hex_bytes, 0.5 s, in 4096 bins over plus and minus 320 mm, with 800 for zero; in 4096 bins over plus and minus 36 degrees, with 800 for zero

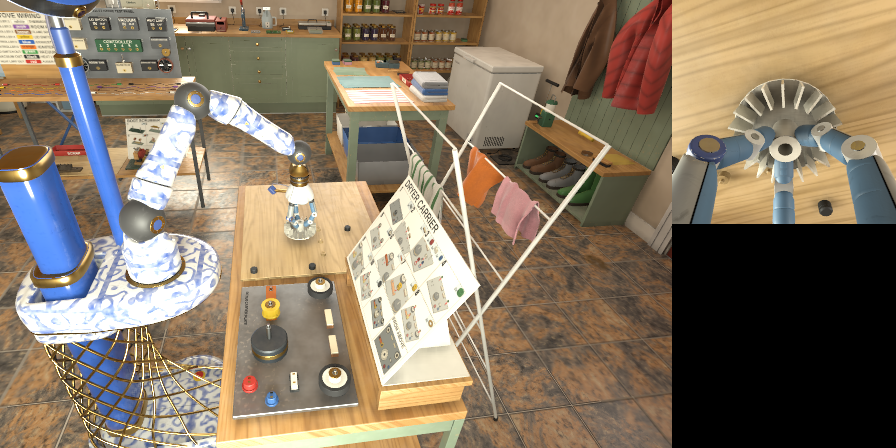R -93 769 1151, 0 100 0, 59 0 80, 21, tips 0 -17 146, 17 10 146, -16 9 146. Base. Camera 837, 2 56 83, 100 -4 0

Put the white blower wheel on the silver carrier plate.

63F52F7387FE810848F588008117F57EF7F37F58167F77F3800800800
